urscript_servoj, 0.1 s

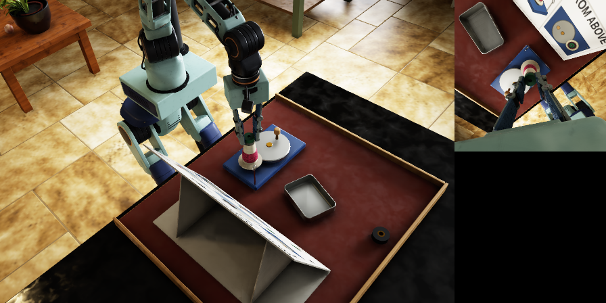R joints 25 17 18 95 -6 69 -156, 497 -82 1074, 0 0 -100, -49 -87 0, 27. Torso joints 341. Base. Camera 1051 -625 1853, -52 44 -73, 70 71 -8
servoj([0.4293, 0.3022, 0.3153, 1.6551, -0.1004, 1.2000, -2.7257])
rq_move(206)
set_torso([0.341])
set_base([0.000, 0.000, 0.0000])

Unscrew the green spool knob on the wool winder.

rq_move(178)
set_base([0.000, 0.000, 0.0002])
